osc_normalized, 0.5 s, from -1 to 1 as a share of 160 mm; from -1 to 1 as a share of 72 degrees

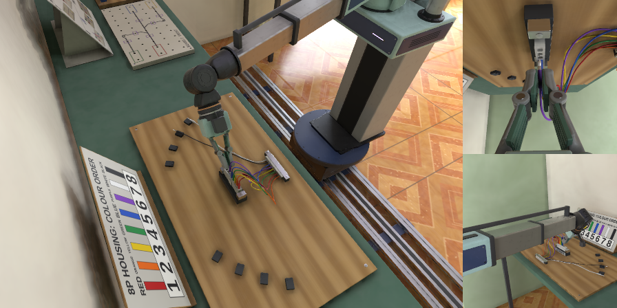R 866 330 86, 0 64 -77, -100 0 0, 5. Camera 1098 769 747, -30 -54 -78, -88 47 1

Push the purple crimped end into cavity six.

[-0.004, 0.001, -0.078, 0.000, 0.000, 0.000, 1.00]
